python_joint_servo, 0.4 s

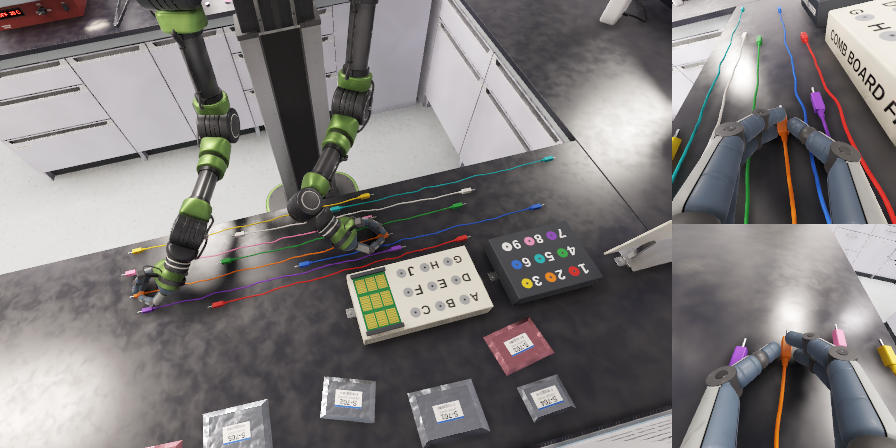R joints 18 1 92 149 43 -42, 517 -525 19, -1 -85 -52, -96 -13 23, 9, tips 0 -12 145, 12 10 147, -12 17 148. L joints -36 12 78 124 81 4, 520 132 19, 0 85 -52, 96 -14 -23, 5, tips 0 12 146, 12 -7 147, -12 -13 147. Torso joints 653. Base. Camera 986 -51 920, -51 7 -86, 24 97 -6
right.servo_j([0.320, 0.024, 1.601, 2.608, 0.752, -0.725])
right.gripper.move(0.009)
right.move_thumb(0.000, -0.012, 0.145)
right.move_index(0.012, 0.010, 0.147)
right.move_middle(-0.012, 0.017, 0.148)
left.servo_j([-0.626, 0.218, 1.360, 2.162, 1.406, 0.069])
left.gripper.move(0.005)
left.move_thumb(0.000, 0.012, 0.146)
left.move_index(0.012, -0.007, 0.147)
left.move_middle(-0.012, -0.013, 0.147)
torso.move(0.653)
base.move(0.000, 0.000, 0.000)

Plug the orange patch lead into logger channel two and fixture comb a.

right.servo_j([0.323, 0.025, 1.591, 2.613, 0.743, -0.724])
right.gripper.move(0.000)
right.move_thumb(0.000, -0.006, 0.145)
right.move_index(0.012, 0.004, 0.147)
right.move_middle(-0.012, 0.009, 0.147)
left.servo_j([-0.623, 0.215, 1.355, 2.162, 1.399, 0.076])
left.gripper.move(0.000)
left.move_thumb(0.000, -0.020, 0.126)
left.move_index(0.012, 0.017, 0.131)
left.move_middle(-0.012, 0.017, 0.131)
